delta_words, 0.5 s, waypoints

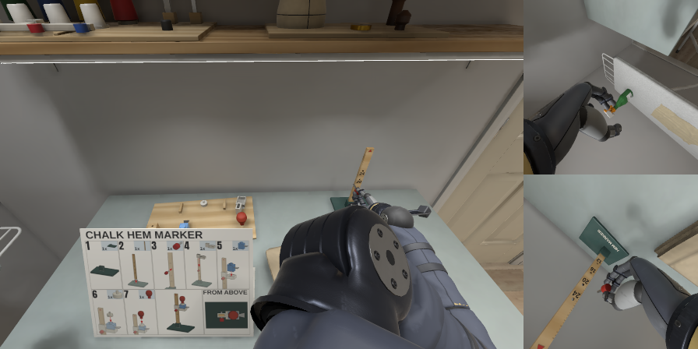R 337 539 563, -13 -4 99, 7 100 4, 6, tips 15 35 124, 23 61 125, 6 52 124, -10 43 56, -22 42 51. L -576 328 85, -85 37 -38, 21 -43 -88, 38, tips 15 -20 125, 24 -73 125, 6 -73 125, -10 -40 66, -22 -39 59. Base. Head -63 39. Camera 1456, 0 63 78, 100 0 0

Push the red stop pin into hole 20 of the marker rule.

R right 34 up 2 away 19 tipnear 2 cw 6 tipleft 4 close 6t499515494i498485494m500497498r500499500l501500500 L right 0 open 1t500500500i500500500m500500500r500499499l500500500 E500500
